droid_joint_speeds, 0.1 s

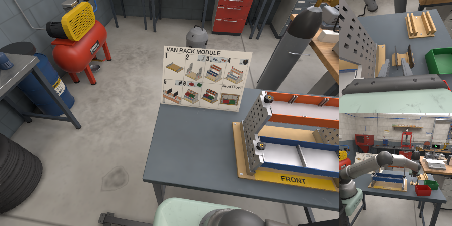R joints 104 59 57 82 -8 38 113, 393 -571 125, 70 0 -72, 0 -100 0, 30. Torso joints 589. Base. Camera 7 161 682, 62 9 -78, 14 -99 0

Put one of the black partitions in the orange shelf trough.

[-0.13, 0.11, -0.09, -0.05, -0.01, -0.11, -0.02, 0.73, 0.000, 0.000, 0.000, 0.00]
